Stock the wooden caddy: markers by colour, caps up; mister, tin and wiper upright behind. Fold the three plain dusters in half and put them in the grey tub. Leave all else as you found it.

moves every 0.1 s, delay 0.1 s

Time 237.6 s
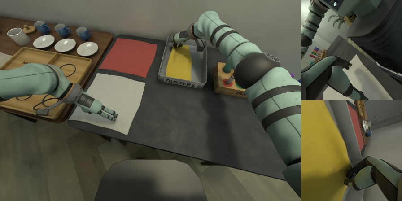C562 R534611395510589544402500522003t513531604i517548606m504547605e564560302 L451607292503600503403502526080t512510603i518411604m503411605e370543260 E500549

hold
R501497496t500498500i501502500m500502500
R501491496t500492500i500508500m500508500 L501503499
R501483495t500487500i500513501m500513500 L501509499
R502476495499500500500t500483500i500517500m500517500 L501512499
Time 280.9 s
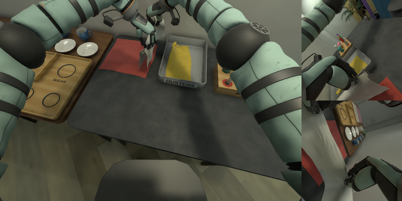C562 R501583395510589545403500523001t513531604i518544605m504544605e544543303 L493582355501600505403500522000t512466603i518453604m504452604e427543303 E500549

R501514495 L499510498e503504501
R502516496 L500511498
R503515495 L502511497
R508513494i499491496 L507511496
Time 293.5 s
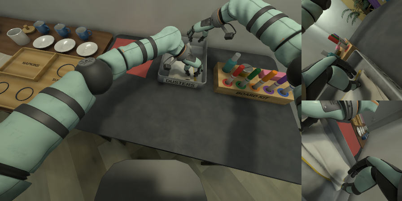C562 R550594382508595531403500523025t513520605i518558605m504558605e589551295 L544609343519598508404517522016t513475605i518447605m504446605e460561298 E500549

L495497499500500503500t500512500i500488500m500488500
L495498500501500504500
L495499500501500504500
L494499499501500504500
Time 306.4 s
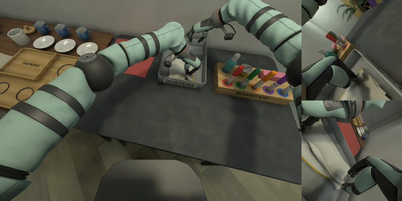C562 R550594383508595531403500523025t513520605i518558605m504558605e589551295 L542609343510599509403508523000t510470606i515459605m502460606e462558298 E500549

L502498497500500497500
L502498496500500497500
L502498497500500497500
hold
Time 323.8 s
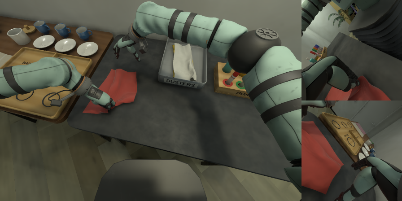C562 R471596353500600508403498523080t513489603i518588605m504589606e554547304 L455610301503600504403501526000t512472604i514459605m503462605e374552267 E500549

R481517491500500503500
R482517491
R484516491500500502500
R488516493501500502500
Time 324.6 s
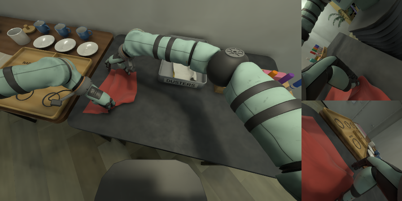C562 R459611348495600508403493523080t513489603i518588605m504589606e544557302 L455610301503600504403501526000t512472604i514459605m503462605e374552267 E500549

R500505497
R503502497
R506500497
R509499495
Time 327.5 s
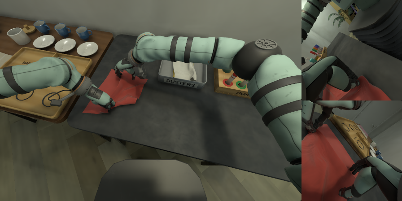C562 R469609339497600508403495522049t513508605i517571605m504569605e559552303 L455610301503600504403501526000t512472604i514459605m503462605e374552267 E500549

R496500501500500499500t500500499i500499500
R497500500t501506499i500496499m500497499
R499500500t500501500i500499500m499500500
R500501500
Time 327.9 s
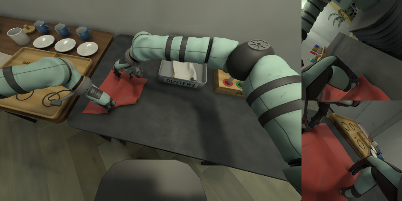C562 R467610340499600507403497522042t513511604i517567605m504566605e556553303 L455610301503600504403501526000t512472604i514459605m503462605e374552267 E500549

R500503499m500501500
R500503499
R501503499
R501503498
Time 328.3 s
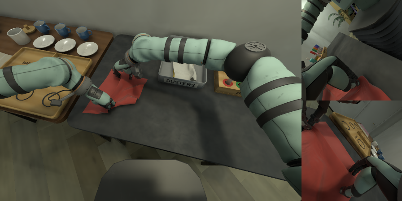C562 R466611341499600507403497522042t513512605i517566605m503566605e555554303 L455610301503600504403501526000t512472604i514459605m503462605e374552267 E500549

R501503498
R501502499
R501502499
hold
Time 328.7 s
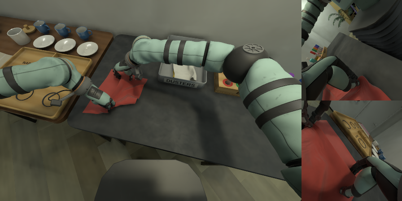C562 R466613341499600507403497522042t513512605i517566605m504566605e555555303 L455610301503600504403501526000t512472604i514459605m503462605e374552267 E500549

R501501499t500501500
hold
hold
R502501499500500499500t500506500i500495500m500495500
R502501499500500498500t500512500i500489500m500489500
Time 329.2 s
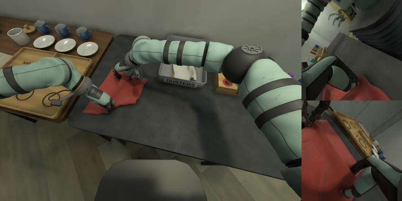C562 R466614341499600507403497523042t512511605i517566605m504566605e554555303 L455610301503600504403501526000t512472604i514459605m503462605e374552267 E500549

R502500499t500504500i500496500m500497500
R502500499t500507499i500497499
R503501499t501510498i500492498m500499499
R504500498t501513497i500490498m500496499
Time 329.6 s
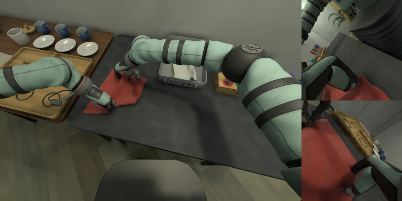C562 R466614341501600507403499523032t512517605i517562605m504561605e554555303 L455610301503600504403501526000t512472604i514459605m503462605e374552267 E500549

Ri500493499
Ri500496500m500497500
Ri500497500m500498500
Rt500502500i500497500m500498500
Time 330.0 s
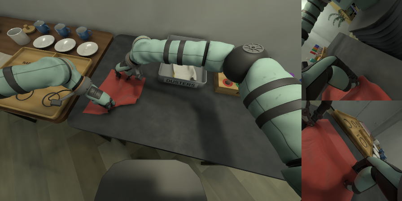C562 R467614340501600507403499523014t513529602i517554604m504557604e554555303 L455610301503600504403501526000t512472604i514459605m503462605e374552267 E500549

Rt500502500i500497499m500498500
Rt500502500m500498500
Rt499494503i500502501m500500501
Rt499495502m500501501
Rt500501500i500499500m500499500
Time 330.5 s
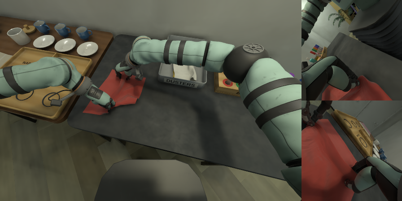C562 R467614340501600507403499523010t513530602i517552604m504555604e555555303 L455610301503600504403501526000t512472604i514459605m503462605e374552267 E500549

Rt501506498i500496499m500498499
R501498499t501507498m500497499
R502498498500500501500t501510497i500493498m500496499
R503499498501500502500t500508497i500494498
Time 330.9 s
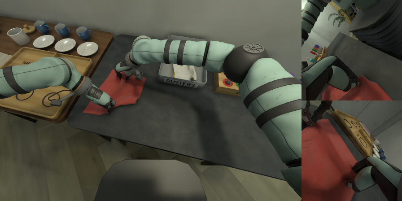C562 R467614340501600507403499523005t514533602i517549604m504553604e555555303 L455610301503600504403501526000t512472604i514459605m503462605e374552267 E500549

R503499498t500507498i500495499m500497499
R503498498
R503498499i500495499m500498500
R503499499t500507498i500494498m500497500
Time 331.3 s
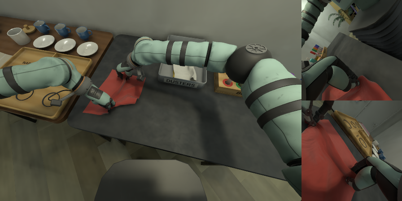C562 R468614340499600508403497522000t514536601i518548604m504550603e556555303 L455610301503600504403501526000t512472604i514459605m503462605e374552267 E500549

hold
Rt500508497i499493498m500497499
Rm500496499
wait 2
Rt501509497
Ri500492497
hold
Rm500496498
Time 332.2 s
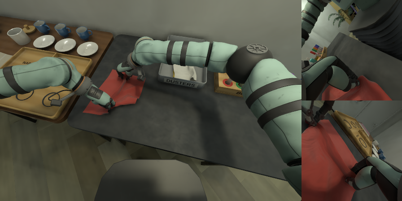C562 R468614340499600508403497523000t514536602i517547604m503549605e557555303 L455610301503600504403501526000t512472604i514459605m503462605e374552267 E500549

hold
R501498499t501510496 L501498499
R501496499 L501496499
R501493500 L502494500
R501488500500500499500 L502492500500499501500
R501485501499500499500 L502489500500498501500
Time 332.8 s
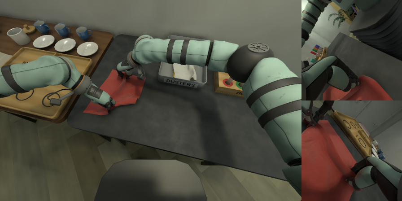C562 R469613340499600508403497522000t514537602i518547604m503549605e557554303 L455609301502600504403501526000t512472604i514459605m503462605e374552267 E500549

R502482502499500499500 L503486501
R503479504500500499500 L505483502501499500500
R504476506501500499500 L507480505
R505474507501500499500 L508477507500499500500
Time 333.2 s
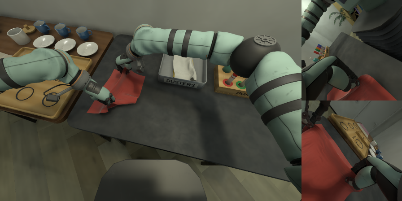C562 R469604343501600507403500523000t514537602i518547604m503549605e557550304 L457602302502600505403500524000t512472604i514459605m503462605e374549268 E500549

R507474508502500499500 L509476508500499499500
R508474509 L510475508
R508473510502500500500 L511475509500500499500
R508474509502500500500 L510476509500500499500
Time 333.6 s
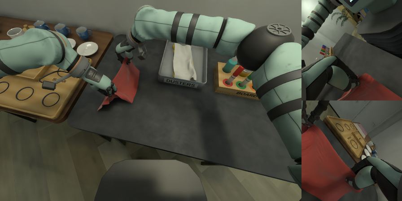C562 R472595346502600509403500522000t514537602i518547604m503549605e558545304 L460594305502600505403501523000t512472604i514459605m503462605e377546271 E500549

R507476508502500500500 L509478508501500499500
R506479507502500499500 L509480507501500499500
R505482506 L507483506
R504485505501500500500 L506486504500500499500
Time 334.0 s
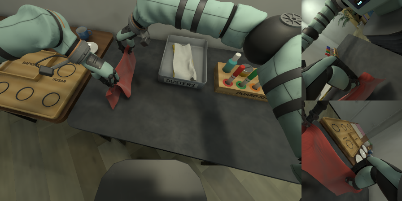C562 R474585351503599512403500522000t514537602i518547604m503549605e558540304 L464584310504600506403502523000t512472604i514459605m503462605e380543275 E500549

R504489503501500500500 L505489503
R503491501501500500500e499495500 L504491502
R502494500e498496500
hold
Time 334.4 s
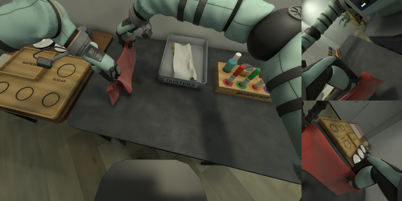C562 R475580353503599513403500522000t514537602i518547604m503549604e558537303 L466579311505600505403503523000t512472604i514459605m503462605e381541277 E500549

hold
hold
hold
hold
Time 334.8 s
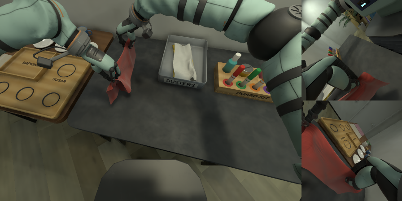C562 R476580353503599513403500522000t514537602i518547604m503549604e558537303 L466580312505600505403503523000t512472604i514459605m503462605e381541277 E500549

hold
hold
hold
hold
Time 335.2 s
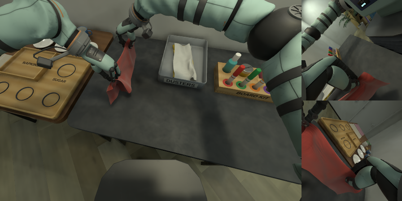C562 R476580353503599513403500522000t514537602i518547604m503549604e558537303 L466580312505600505403503523000t512472604i514459605m503462605e381541277 E500549

hold
hold
hold
hold
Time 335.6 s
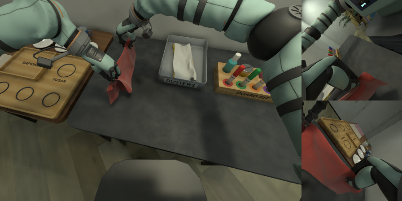C562 R476580353503599513403500522000t514537602i518547604m503549604e558537303 L466580312505600505403503523000t512472604i514459605m503462605e381541277 E500549

hold
hold
R502499499 L501502500
R503499500501500500500 L502506501
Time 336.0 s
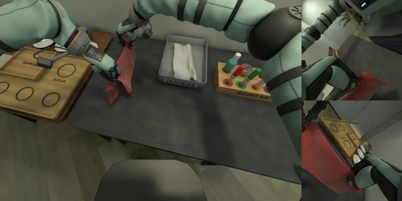C562 R476580353503599513403500522000t514537602i518547604m503549604e558537303 L466580312505600506403503523000t512472604i514459605m503462605e381541277 E500549

R503499500 L503510502499500500500
R504500501501500500500 L504513503
R505500503502500500500 L506516505
R507499504502500500500 L508517508499500501500
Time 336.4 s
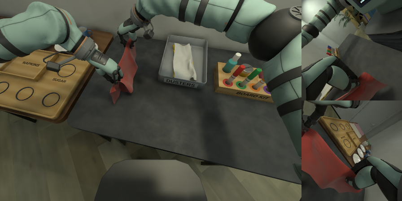C562 R477581354503599515403500522000t514537602i518547604m503549604e559537303 L467585313505600504403504523000t512472604i514459605m503462605e382544279 E500549

R509498506503500499500 L509516511
R510497508503500499500 L510514513499500500500
R510497510504500499500 L511511515
R512498513504500499500 L512508516
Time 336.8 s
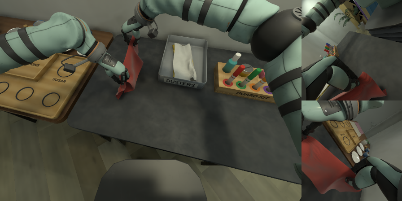C562 R480580357504598518403500522000t514537602i518547604m503549604e561537303 L470592318504600502403504523000t512472604i514459605m503462605e387549283 E500549

R513499515504500499500 L512504517e517503514
R513499517505500499500 L513500519
R514498518505500499500 L513498519
R514498518505500499500 L513498519
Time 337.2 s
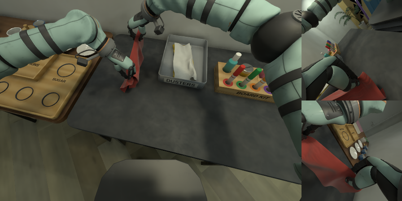C562 R486580365506597525402500522000t514537602i518547604m503549604e561538303 L476595327504600502403504523000t512472604i514459605m503462605e394551289 E500549

R513499518506501499500 L513498519500500499500
R513499518506501499500 L512498519
R512499516505500499500 L511498518
R511499514504500499500 L510498515
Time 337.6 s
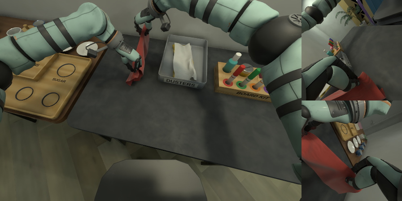C562 R491580374508594533403500523000t514537602i518547604m503549604e561540303 L481595336505600501403505523000t512472604i514459605m503462605e402552294 E500549

R509498511503500499500 L508498511
R506498507503500499500 L506498508
R504498503 L504498504
hold
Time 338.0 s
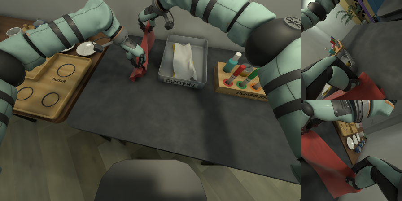C562 R494580379509593537403500522000t514537602i518547604m503549604e560541303 L484595341505600501403505523000t512472604i514459605m503462605e409553297 E500549

hold
R500498498
hold
hold
